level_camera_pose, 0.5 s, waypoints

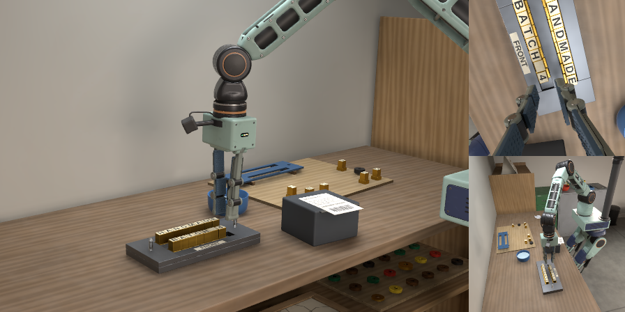R -8 415 1224, -2 100 -2, -62 0 78, 28. Base. Camera 1298, 1 25 97, 100 -2 0
R498604556498600498438500578028 B500500500

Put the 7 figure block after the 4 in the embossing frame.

R511600582500600500486500599028
